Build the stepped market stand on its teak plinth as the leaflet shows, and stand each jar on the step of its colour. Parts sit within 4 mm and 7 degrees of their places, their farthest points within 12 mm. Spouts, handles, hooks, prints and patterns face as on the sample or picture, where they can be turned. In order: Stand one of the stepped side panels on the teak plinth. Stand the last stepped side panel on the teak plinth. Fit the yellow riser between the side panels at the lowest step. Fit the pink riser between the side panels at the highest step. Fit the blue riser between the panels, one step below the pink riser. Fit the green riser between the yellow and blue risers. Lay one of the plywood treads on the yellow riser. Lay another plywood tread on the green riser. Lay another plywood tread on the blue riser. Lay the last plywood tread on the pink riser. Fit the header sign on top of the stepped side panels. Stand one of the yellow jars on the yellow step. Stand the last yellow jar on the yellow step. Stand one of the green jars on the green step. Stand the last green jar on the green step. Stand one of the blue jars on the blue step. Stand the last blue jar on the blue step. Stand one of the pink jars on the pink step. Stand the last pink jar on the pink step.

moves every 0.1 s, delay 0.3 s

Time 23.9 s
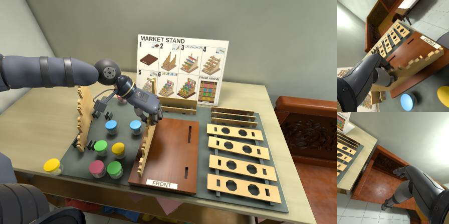C547 R640556273500600500537500593096t515488623i521606624m504606625r487607622l472604602e618521173 L485612350504599510402502521003t514464624i517446625m504446625r487446621l471447609e393544317 E522546

hold
hold
L499503500500500500500t502487496i502510496m500503499r500501500
L500500500t500499500i500501500m500501500r500501500l500500501
L500499500t500501500i499499500m500498500r500498500l500498500
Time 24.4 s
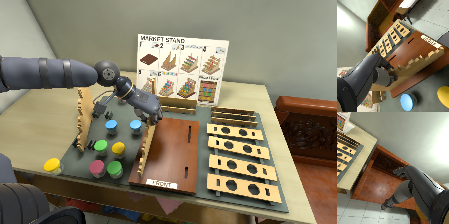C547 R640556273500600500537500593096t515488623i521606624m504606625r487607622l472604602e618521173 L485612350505599511402502520003t514464625i517446625m504446625r487446621l471447609e392544317 E522546

Lt500502500i499497500m500497500r500497500l500497500
Lt500503500i499496500m500496500r500495500l500495500
Lt500506499i500492500m500492500r500491500l500489500
Lt501507499i502490500m500492500r500491500l500488500
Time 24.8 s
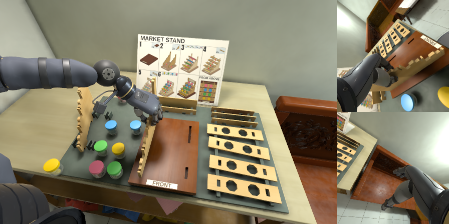C547 R640556273500600500537500593096t515488623i521606624m504606625r487607622l472604602e618521173 L485612349505599511402502520009t514467625i517444625m504443625r487444621l471445609e392544317 E522546

Lm500492500r500492500
Lt501502500i503495500l501494500
Li503498500
L500495500
